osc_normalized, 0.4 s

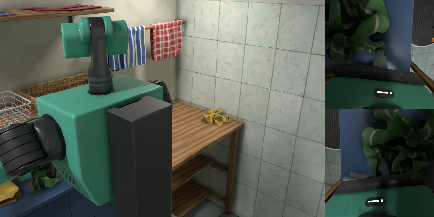R 584 -70 18, -5 11 -99, 91 43 0, 10. L 560 67 16, -4 -13 -99, -94 34 -1, 0. Base. Camera -681 517 894, 63 -67 -38, -73 -68 0

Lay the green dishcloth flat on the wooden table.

[-0.044, -0.033, 0.049, -0.142, -0.066, -0.015, 0.53, 0.000, 0.000, 0.000, 0.000, 0.000, 0.000, 0.98, 0.000, 0.000, 0.000]
